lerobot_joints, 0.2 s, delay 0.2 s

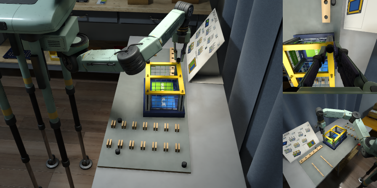R joints 38 108 -74 91 -71 105 -32, 721 96 1007, -1 0 -100, 100 1 -1, 18. Torso joints 610. Base. Camera 636 -1171 1767, -6 78 -62, 100 8 0
{"j1.pos": 37.9, "j2.pos": 107.8, "j3.pos": -73.5, "j4.pos": 91.3, "j5.pos": -70.6, "j6.pos": 105.3, "j7.pos": -31.6, "grip.pos": 15, "t1.pos": 609.6, "forward.pos": 0.0, "left.pos": 0.0, "turn_left.pos": 0.0}

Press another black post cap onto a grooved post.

{"j1.pos": 38.2, "j2.pos": 107.0, "j3.pos": -74.2, "j4.pos": 92.4, "j5.pos": -71.3, "j6.pos": 104.4, "j7.pos": -31.3, "grip.pos": 7, "t1.pos": 609.6, "forward.pos": 0.0, "left.pos": 0.0, "turn_left.pos": 0.0}
